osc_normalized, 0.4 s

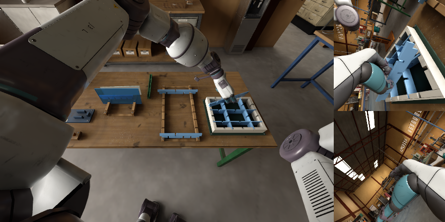R 513 -531 1575, 75 -64 15, -66 -69 30, 119, tips 21 -14 152, 30 130 154, 6 130 155. L 781 -108 865, 41 -45 -79, 74 68 0, 1, tips 22 -48 152, 33 -69 153, 8 -70 154. Base. Head 24 55. Camera 185 29 1426, 53 23 -82, 41 -91 0

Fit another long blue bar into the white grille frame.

[0.000, 0.000, 0.000, 0.000, 0.000, 0.000, -1.00, 0.000, 0.000, 0.000, 0.000, 0.000, 0.000, 0.000, 0.000, 0.000, 0.051, -0.152, -0.040, -0.002, 0.002, -0.387, 1.00, 0.000, 0.000, 0.000, 0.000, 0.000, 0.000, 0.000, 0.000, 0.000, 0.000, 0.000, 0.000, 0.000, 0.000]
